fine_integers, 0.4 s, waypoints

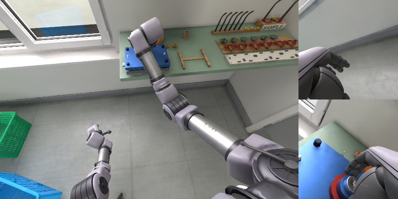R 668 -384 893, 1 -1 -100, 85 -52 1, 67, tips 15 5 125, 24 88 126, 5 88 125, -11 40 66, -27 38 59. L 617 79 479, 0 0 -100, -100 0 0, 96, tips 15 12 123, 26 -105 124, 5 -106 125, -16 -106 122, -40 -102 103. Base. Camera 212 -41 1384, 39 -31 -87, -62 -78 0
66816,-38423,89254,27325,15302,33,6735,1457,530,12451,2420,8764,12552,500,8764,12541,-1134,4037,6577,-2713,3801,5908,61657,7913,47853,22211,-22216,19,9600,1505,1196,12310,2592,-10541,12444,500,-10618,12530,-1612,-10633,12168,-3972,-10202,10318,0,0,0

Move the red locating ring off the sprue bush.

66816,-38428,89450,27307,15287,53,5322,1464,1227,12451,2390,7940,12551,500,7877,12542,-1157,4064,6516,-2721,3799,5916,61665,7926,47845,22212,-22214,9,9600,1500,1194,12310,2592,-10540,12445,500,-10616,12531,-1611,-10632,12169,-3972,-10201,10319,2,-1,-3
